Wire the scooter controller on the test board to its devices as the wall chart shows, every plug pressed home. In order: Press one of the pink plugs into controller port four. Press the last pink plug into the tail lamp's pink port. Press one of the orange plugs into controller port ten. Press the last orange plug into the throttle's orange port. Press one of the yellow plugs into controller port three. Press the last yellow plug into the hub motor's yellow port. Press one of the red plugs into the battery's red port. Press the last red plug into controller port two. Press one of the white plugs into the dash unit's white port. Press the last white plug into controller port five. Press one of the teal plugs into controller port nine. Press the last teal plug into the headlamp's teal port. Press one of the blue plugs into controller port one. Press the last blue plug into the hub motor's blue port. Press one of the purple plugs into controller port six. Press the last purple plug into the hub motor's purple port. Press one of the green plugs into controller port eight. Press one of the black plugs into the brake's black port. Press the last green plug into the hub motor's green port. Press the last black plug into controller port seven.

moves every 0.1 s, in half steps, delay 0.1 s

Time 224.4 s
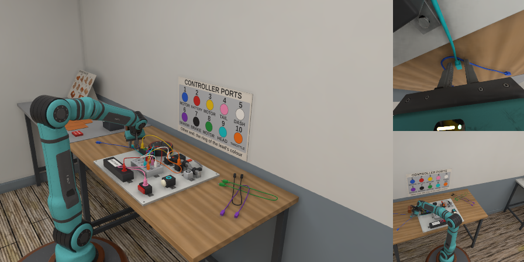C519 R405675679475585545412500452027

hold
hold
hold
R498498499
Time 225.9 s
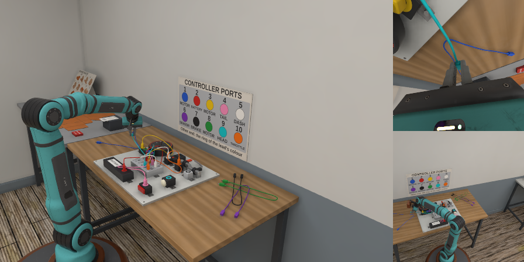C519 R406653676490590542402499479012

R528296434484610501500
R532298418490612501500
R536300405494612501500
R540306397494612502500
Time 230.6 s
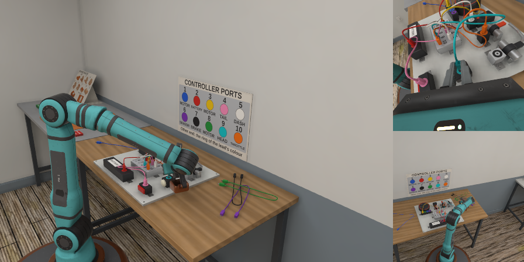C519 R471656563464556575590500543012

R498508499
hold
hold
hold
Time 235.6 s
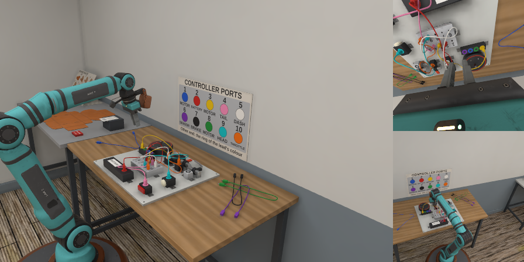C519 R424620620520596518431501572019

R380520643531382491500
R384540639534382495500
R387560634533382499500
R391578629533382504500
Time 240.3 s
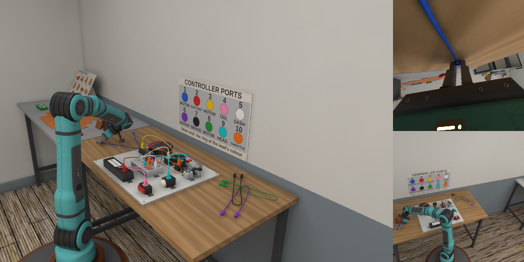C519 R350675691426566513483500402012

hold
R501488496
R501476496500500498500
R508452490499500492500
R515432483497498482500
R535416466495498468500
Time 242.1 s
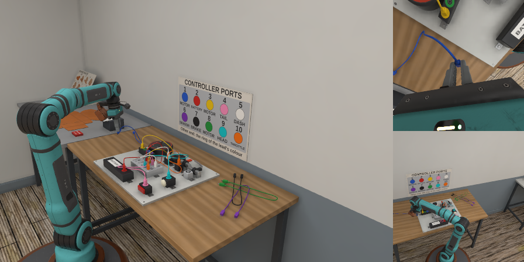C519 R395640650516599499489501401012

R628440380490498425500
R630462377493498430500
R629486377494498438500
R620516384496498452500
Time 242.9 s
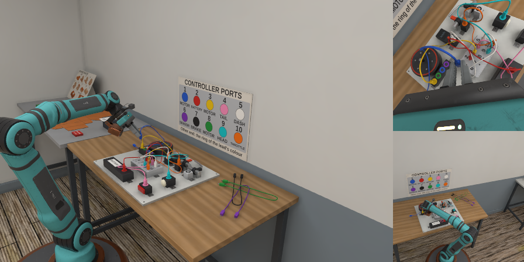C519 R430637618565576495492500400012

R520594478
R509580489
R501564494
R500548498
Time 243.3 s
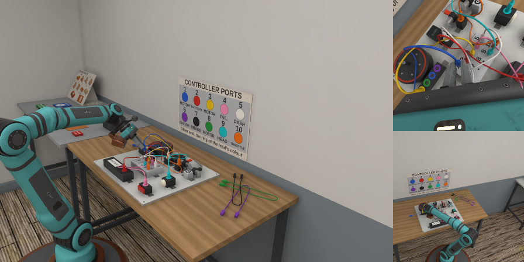C519 R434652614566575494492500400012

R498536498
R498524498
R498514498
hold
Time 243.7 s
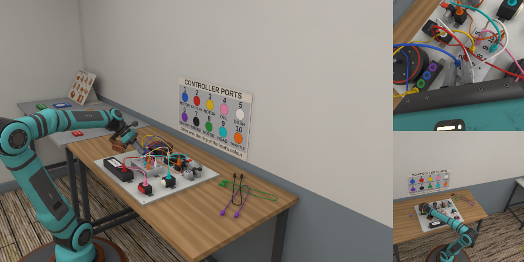C519 R434657614566575494492500400012

hold
R500500500
hold
hold
hold
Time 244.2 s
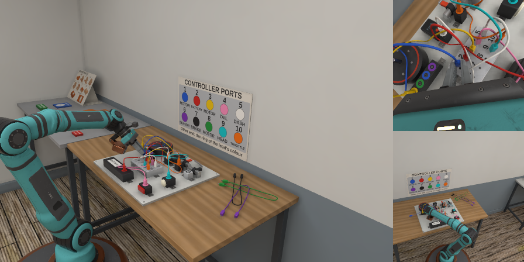C519 R434658614566575494492500400012

hold
R496500500
hold
hold
hold
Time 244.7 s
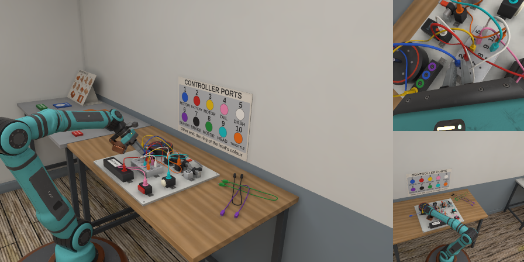C519 R434658615566575494492500400012

hold
R494502498
R492506499
R490510499502500502500
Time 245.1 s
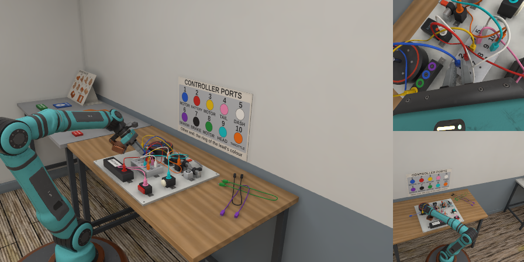C519 R433658615566575494492500400012

R492514499
R494514498
R496512498
R498508500
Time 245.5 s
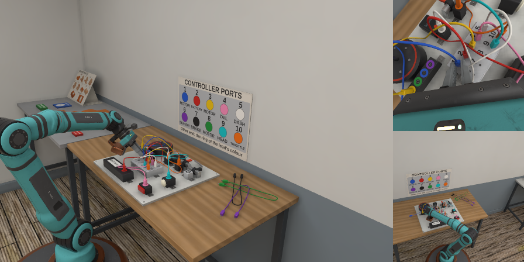C519 R432660614566575495492500400012

hold
hold
hold
R498510500
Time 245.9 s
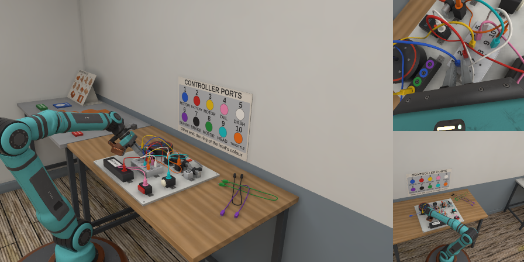C519 R432660614566575495492501400012

R498516498
R498520498
R498522498
hold
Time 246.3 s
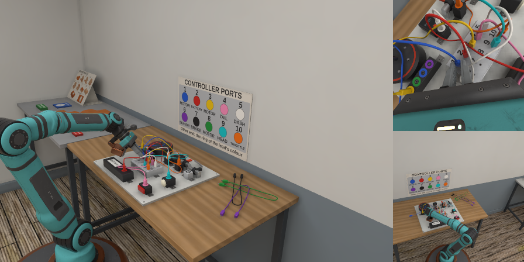C519 R432661614566575495492501400012

hold
R498508500498500504500
R498504500
R500500500
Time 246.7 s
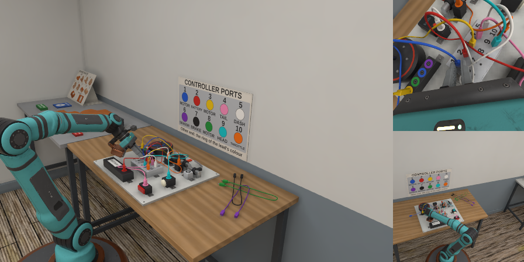C519 R432662614567574495492501400012

R500496498
hold
R498496498
hold
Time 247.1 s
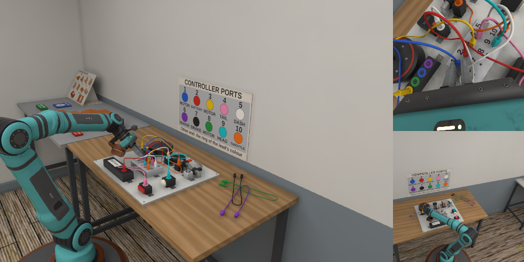C519 R432662614565576495492500400012

hold
R498496498500500500510
R498496498500500500507
hold
hold
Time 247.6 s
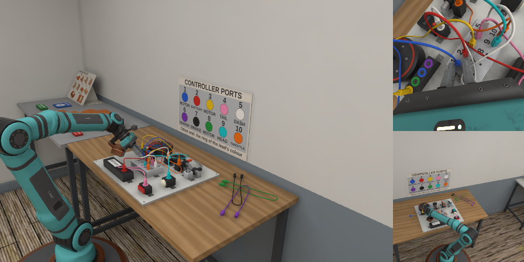C519 R432662614565576495492500400019

R498494500
R494486500
R488466501500502502500
R482442499500504504500
R476410500503510512500
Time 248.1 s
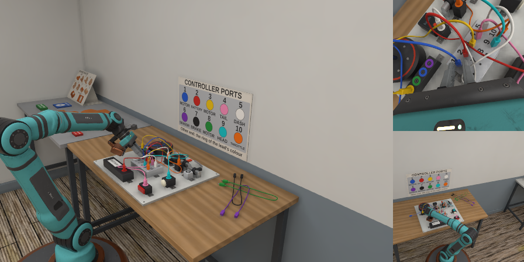C519 R432660615565576495492500400019

R472382500504518522500
R473360509505528534500
R474348517509538543500
R474354541512546553500
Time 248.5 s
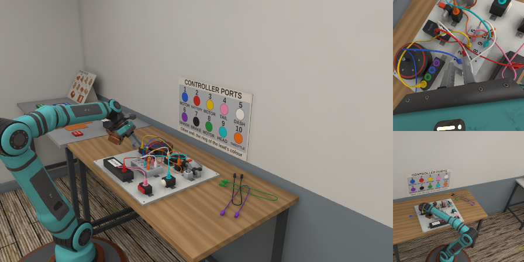C519 R428645615558581492485501401019

R471372567518550558500
R467402600523552560500
R464434629527554559500
R461466649531554558500
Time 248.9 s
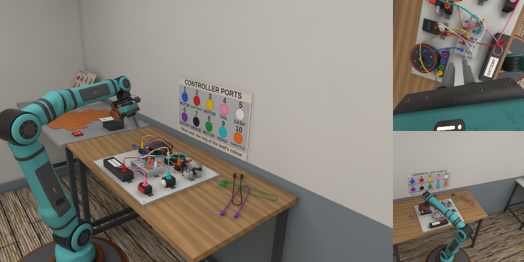C519 R424625623530595488461501408019

R458496660535554556500
R460528658541554552500
R463558646544554549500
R468592626549556548500
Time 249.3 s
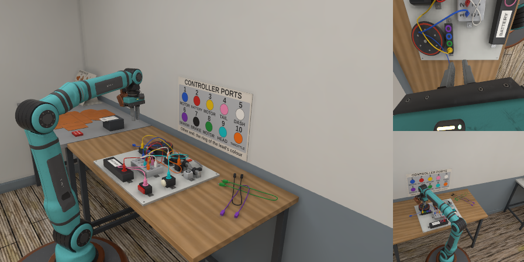C519 R418622646500600501437501422019

R473620605552554544500
R478634586551552539500
R482636570549548532500
R487628557542542524500
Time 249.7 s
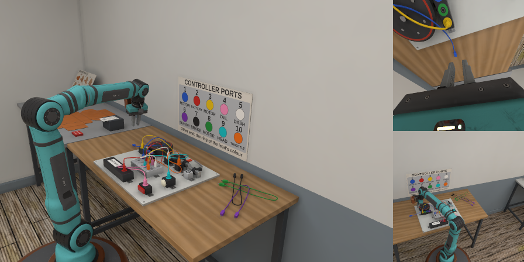C519 R413641665480593531416500445019

R488612547535532516500
R489592537524522511500
R490574531
R490556522
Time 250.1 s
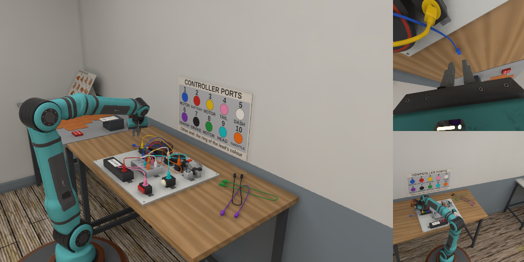C519 R411657673478584550408500460019

R493542517
R493528510
R495518507
R496510505
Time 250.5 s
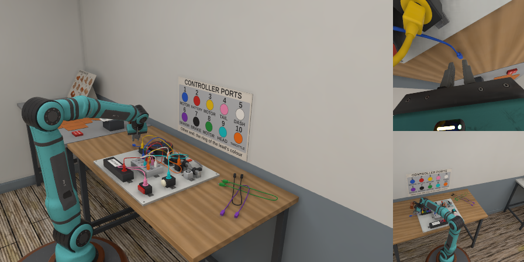C519 R410664676478583551408500461019

hold
R500502500
hold
hold
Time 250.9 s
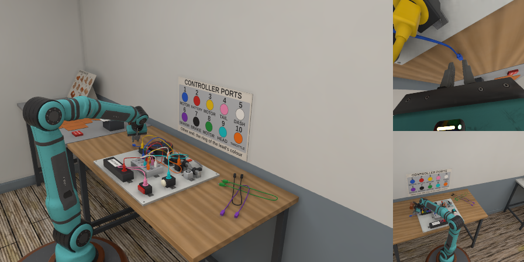C519 R410665676478583551408500461019

hold
R496504505494502498503
R490514513489502495500
R485528524483500493500
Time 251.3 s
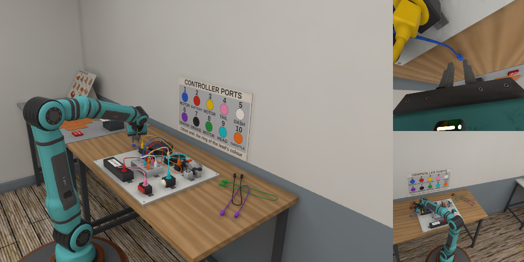C519 R410666676479584551408500462022

R483538530482500492500
R484542528485500494500
R487540525
R490532518
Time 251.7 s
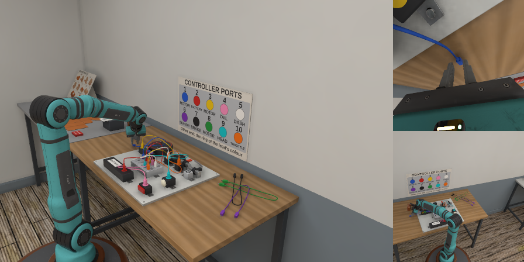C519 R408672681482589543408500462022

R494522510
hold
hold
hold
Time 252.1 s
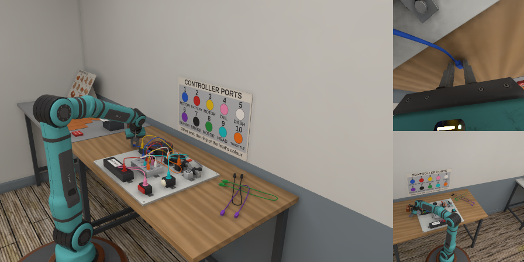C519 R407675683483589542408500462022

hold
R500498500500500500478
hold
hold
R499498497
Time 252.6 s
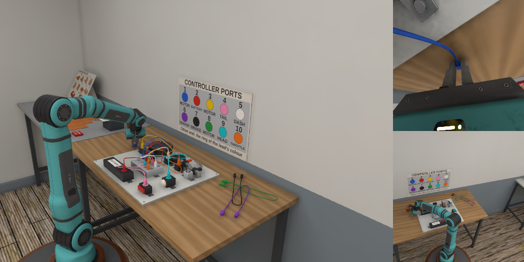C519 R407675683483589542408500462012

hold
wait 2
R501488498
R502478496498498499500
R504454491493490497500
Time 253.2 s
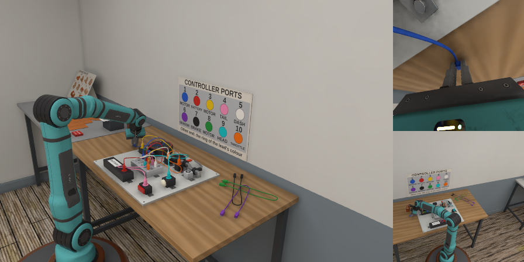C519 R407675683483589542408500462012

R506432485486482492500
R513404475476468485500
R519384467465456480500
R526368457458444472500
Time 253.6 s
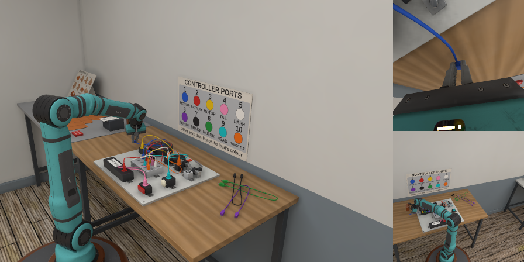C519 R408667681482592536411501455012

R531362451455436467500
R536360444455432459500
R539362439456432453500
R545370432460430449500
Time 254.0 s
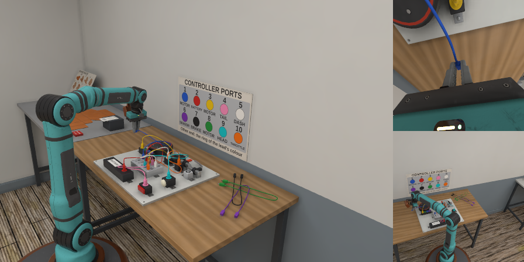C519 R412648675491599511429501430012

R550382426465430446500
R554402421470428443500
R558422419475428440500
R555444423484424439500
